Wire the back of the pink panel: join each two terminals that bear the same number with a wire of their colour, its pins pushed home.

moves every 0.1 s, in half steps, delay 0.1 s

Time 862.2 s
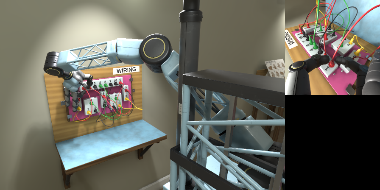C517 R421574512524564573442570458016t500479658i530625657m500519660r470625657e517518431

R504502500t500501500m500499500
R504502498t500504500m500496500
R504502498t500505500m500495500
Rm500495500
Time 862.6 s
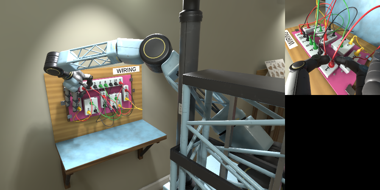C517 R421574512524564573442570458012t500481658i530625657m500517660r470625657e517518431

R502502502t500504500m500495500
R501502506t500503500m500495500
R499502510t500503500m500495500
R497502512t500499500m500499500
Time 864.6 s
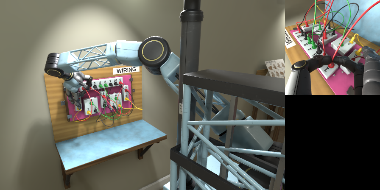C517 R420575515523564573442569458001t500486656i530598675m500510659r470596675e516521432

R504498518
R504494516
R500490514
R495490511
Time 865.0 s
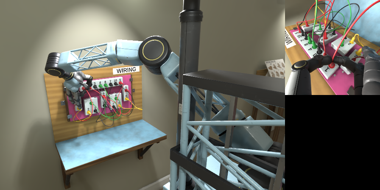C517 R420575515523564573442569457000t500487656i530598675m500510659r470597675e517520432

R493490509
R495496505
R498502504
R498502504
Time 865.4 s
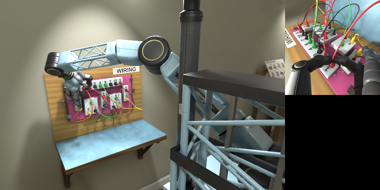C517 R420575515523564573442570458001t500487656i530598675m500511660r470596675e516520431

hold
hold
hold
R491500509
R483500512
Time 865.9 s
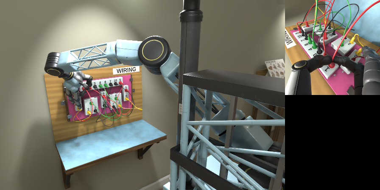C517 R420575515523564573442569458000t500487656i530598675m500510660r470596675e516520431

R483504512
R486508514
R490510517
R494508517
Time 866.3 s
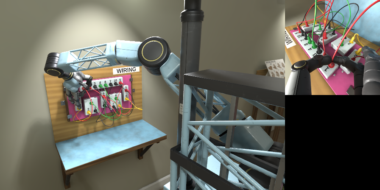C517 R420575515523564573442569458001t500486656i530598675m500510659r470595675e515521431

R496504521
R500500520
R500494520
R498490520
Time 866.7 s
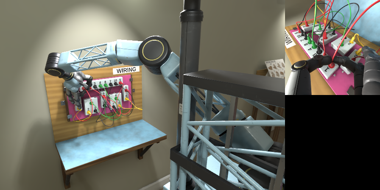C517 R420575515523564573442569458001t500486655i530598675m500510659r470596675e516520431

R492490515
R490490513
R491496509
R493500507
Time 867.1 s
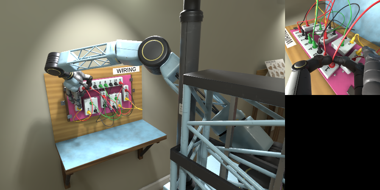C517 R420575515523564573442570457001t500487656i530598675m500511659r470597675e516520431

R495502509
hold
hold
R497500508t500513493r500498501
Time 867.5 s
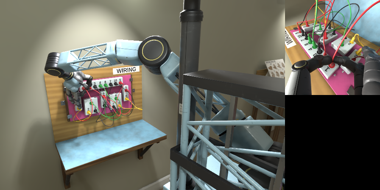C517 R420575515523564573442569458001t500487656i530598675m500511659r470596675e516520431

R497500506t500505498i500506496m500487493r500503499
R498498502t500486508i500518488m500510505r500513494e484516498
R501496494t500476509i500519488m500528509r500520489
R506490483t500472510i500519487m500532509r500517490
R510480469t500479505i500512491m500523505r500515489
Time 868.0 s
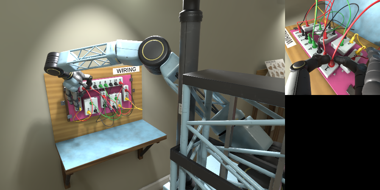C517 R420575515523564573442569458019t500477662i530612666m500519664r470608670e516520432

R519468455498500502500i500507494m500509501r500510492
R526462449499502506500t500495501m500501500
R535454443498502514500t500499500r500503497
R543454440494504521500r500502498
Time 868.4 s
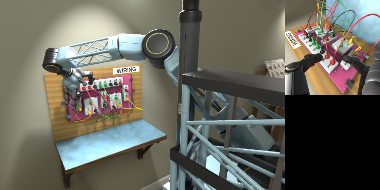C517 R423569506523565573441568458060t500457667i530624658m500541669r470623659e521513428

R552458443493506527500r500502498
R552464445492508533500t500500499r500504497e578436475
R549472452494508535500
R548480460496510535500r500502498
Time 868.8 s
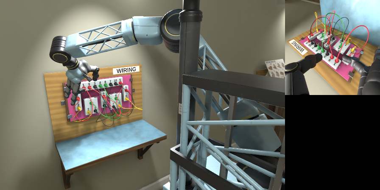C517 R431561494513570571428555458060t500457667i530624657m500541669r470623659e537498422

R541490469498510534500
R539496475500512536500e555466475
R538500481502514536500e552474484
R536502482504514536500e548474478
